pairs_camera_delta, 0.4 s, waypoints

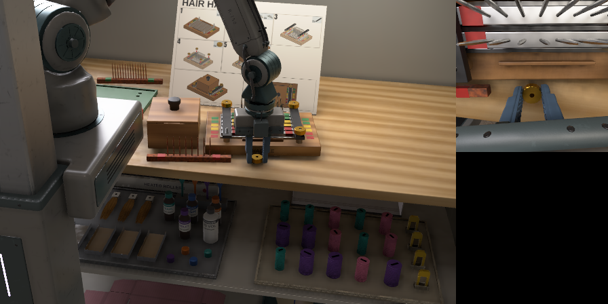R 69 12 1403, -2 87 49, 100 -3 8, 26. Base. Camera 716, 2 -87 -49

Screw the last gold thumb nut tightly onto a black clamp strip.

position x=-9 y=-52 z=-22 rotation rx=+0.0 ry=-4.6 rz=-2.5 grip=-26 | base forward=+0 left=+0 turn_left=+0.0
